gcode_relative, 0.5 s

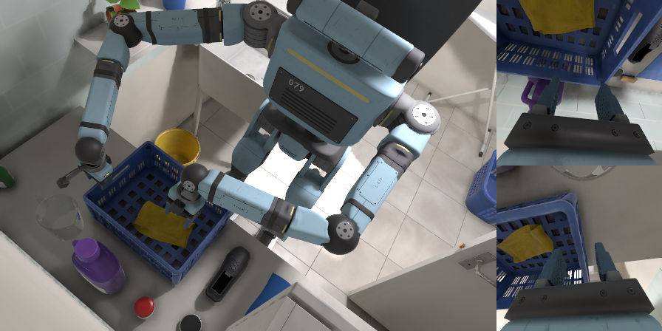R 660 -411 1049, 0 0 -100, 1 -100 0, 50. L 618 -115 1128, 31 0 -95, 0 100 0, 60. Camera 935 116 2107, -52 -15 -84, -56 80 20

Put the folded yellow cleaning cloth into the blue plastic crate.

T1 G91 G1 X-0.3 Y0.2 Z72.5
